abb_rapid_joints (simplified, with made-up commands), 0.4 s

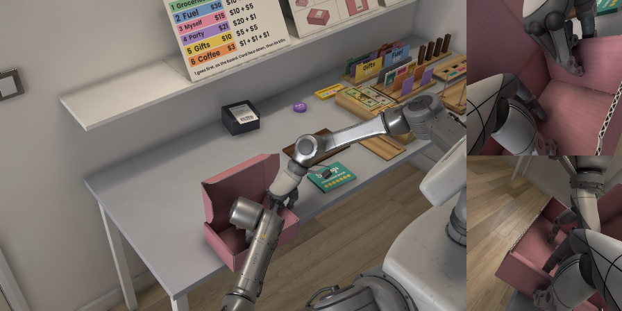R joints 71 47 -95 75 -49 40 108, 619 -99 47, 0 -1 -100, 4 100 -1, 11, tips 16 34 133, 17 75 135, 7 48 74, -11 44 68. L joints 35 20 -45 98 24 -71 26, 641 22 19, 1 0 -100, -84 54 -1, 19, tips 15 -27 134, 16 -77 135, 7 -47 80, -11 -43 71. Torso joints 704. Base. Camera -199 664 1198, 63 -45 -63, -60 -80 -3
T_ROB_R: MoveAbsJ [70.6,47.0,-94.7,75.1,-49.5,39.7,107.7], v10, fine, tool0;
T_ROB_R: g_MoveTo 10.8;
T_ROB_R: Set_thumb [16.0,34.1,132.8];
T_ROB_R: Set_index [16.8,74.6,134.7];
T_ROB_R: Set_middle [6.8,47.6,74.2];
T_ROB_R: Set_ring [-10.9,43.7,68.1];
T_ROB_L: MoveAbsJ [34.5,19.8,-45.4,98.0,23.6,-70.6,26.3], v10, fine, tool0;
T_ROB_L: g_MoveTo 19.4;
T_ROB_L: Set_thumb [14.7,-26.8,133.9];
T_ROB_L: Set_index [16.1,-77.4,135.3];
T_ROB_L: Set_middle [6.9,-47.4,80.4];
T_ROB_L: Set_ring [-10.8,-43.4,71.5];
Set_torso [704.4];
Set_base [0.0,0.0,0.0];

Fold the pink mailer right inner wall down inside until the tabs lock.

T_ROB_R: MoveAbsJ [71.2,45.4,-95.9,72.9,-50.0,40.5,108.4], v30, fine, tool0;
T_ROB_R: g_MoveTo 0.0;
T_ROB_R: Set_thumb [15.9,39.7,131.8];
T_ROB_R: Set_index [17.6,67.5,134.4];
T_ROB_R: Set_middle [6.9,47.5,75.7];
T_ROB_R: Set_ring [-10.9,43.7,67.1];
T_ROB_L: MoveAbsJ [33.3,19.6,-46.0,95.9,22.7,-68.2,26.0], v30, fine, tool0;
T_ROB_L: g_MoveTo 35.2;
T_ROB_L: Set_thumb [12.6,-15.4,135.6];
T_ROB_L: Set_index [15.0,-85.1,136.0];
T_ROB_L: Set_middle [6.8,-46.9,80.4];
T_ROB_L: Set_ring [-10.8,-43.1,71.8];
Set_torso [702.6];
